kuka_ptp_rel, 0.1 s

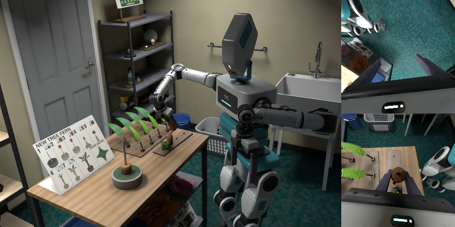R joints 103 59 -116 106 103 -104 19, 318 -366 147, -48 -23 -85, -44 90 0, 45. L joints 25 106 -9 119 111 -98 26, 309 429 287, 0 0 -100, 0 100 0, 128. Torso joints 392. Base. Camera 948 1398 1069, -30 -86 -41, -94 35 -4

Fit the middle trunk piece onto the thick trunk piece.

R: PTP_REL {A1 -0.05, A2 -0.28, A3 0.05, A4 -0.19, A5 0.12, A6 -0.03, A7 0.08}
R: GRIP(35.7)
L: PTP_REL {A1 -0.30, A2 -0.12, A3 0.16, A4 -0.19, A5 -0.11, A6 -0.01, A7 -0.10}
